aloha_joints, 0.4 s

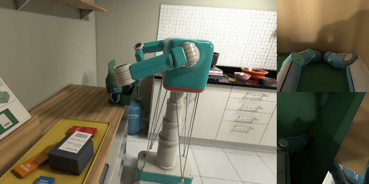R joints 73 40 -108 127 -157 75 46, 369 -135 825, 52 9 -85, -18 -96 -21, 31, tips 0 -34 125, 96 0 108, 0 11 124, -95 0 110. L joints 66 28 -79 91 -115 80 124, 437 82 824, 8 3 -100, 69 72 7, 9, tips 0 11 122, 12 0 123, 0 -11 122, -12 0 123. Torso joints 481. Base. Camera 201 1055 1303, 7 -93 -37, -99 -10 7
[1.152, 0.488, -1.370, 1.591, -2.013, 1.398, 2.156, 0.07, 0.000, 0.011, 0.122, 0.012, 0.000, 0.123, 0.000, -0.011, 0.122, -0.012, 0.000, 0.123, 1.269, 0.703, -1.880, 2.212, -2.746, 1.304, 0.805, 0.25, 0.000, -0.034, 0.125, 0.096, 0.000, 0.108, 0.000, 0.011, 0.124, -0.095, 0.000, 0.110, 0.481, 0.000, 0.000, 0.000]

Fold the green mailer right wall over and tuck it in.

[1.153, 0.488, -1.372, 1.590, -2.017, 1.402, 2.159, 0.00, 0.002, -0.014, 0.103, -0.018, -0.001, 0.101, 0.005, 0.023, 0.094, 0.014, -0.001, 0.105, 1.261, 0.758, -1.895, 2.235, -2.788, 1.256, 0.794, 0.09, 0.000, -0.019, 0.120, 0.094, 0.000, 0.110, 0.000, -0.006, 0.116, -0.095, 0.000, 0.109, 0.481, 0.000, 0.000, 0.001]
